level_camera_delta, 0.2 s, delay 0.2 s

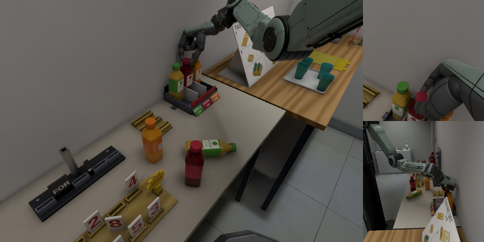R 31 425 839, -28 91 -32, -83 -6 56, 12, tips 20 35 148, 21 79 150, 8 54 76, -14 52 67. Base. Camera 606, 1 68 74, 100 -2 0

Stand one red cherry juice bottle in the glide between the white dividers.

R500501499500500500501t500498500i500501500m500499501r500500500
